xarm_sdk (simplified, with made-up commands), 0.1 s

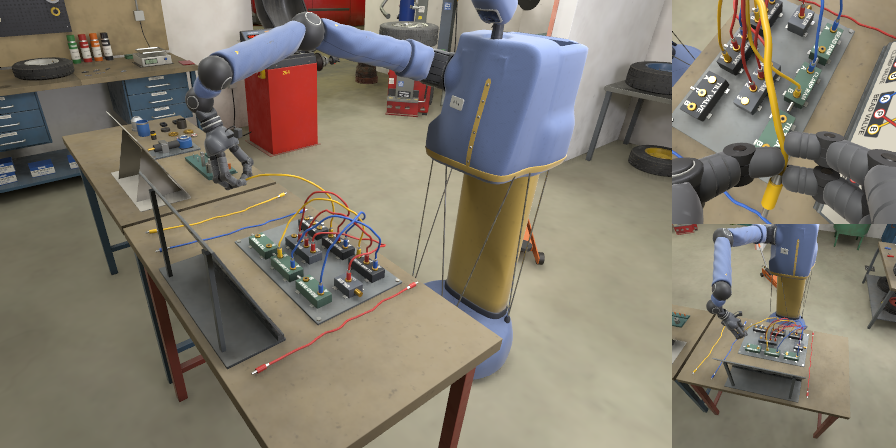R 986 -143 234, -20 41 -89, 91 42 0, 0, tips 0 -11 158, 15 8 160, -15 9 159. Base. Camera 1511 997 830, -52 -68 -51, -80 60 1
arm.set_servo_cartesian([985.7, -142.8, 233.6, -179.8, -27.3, 115.0])
arm.set_gripper_position(0)
arm.move_thumb(0.0, -10.7, 157.8)
arm.move_index(15.2, 8.1, 159.8)
arm.move_middle(-15.2, 8.9, 158.7)
base.move(0.0, 0.0, 0.0)

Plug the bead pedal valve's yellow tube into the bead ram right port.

arm.set_servo_cartesian([975.8, -88.4, 268.9, -180.0, -34.1, 117.2])
arm.move_thumb(0.0, 7.8, 144.8)
arm.move_index(15.2, -8.3, 150.4)
arm.move_middle(-15.2, -4.1, 151.3)
